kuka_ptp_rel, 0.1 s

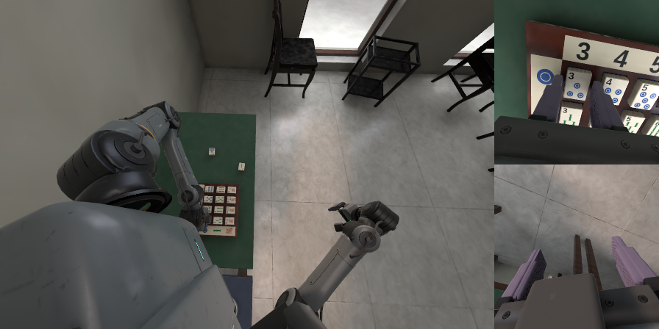R joints 21 -5 -14 84 1 -105 14, 535 -119 159, 0 0 -100, 0 -100 0, 94. L joints 22 54 -110 130 -20 -72 87, 37 181 49, 0 0 -100, 55 84 0, 39. Torso joints 562. Base. Head 59 69. Camera 189 48 870, 19 31 -93, 86 -51 0

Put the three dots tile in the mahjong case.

L: PTP_REL {A1 -0.87, A2 -0.57, A3 0.19, A4 1.02, A5 -0.07, A6 -1.80, A7 0.28}
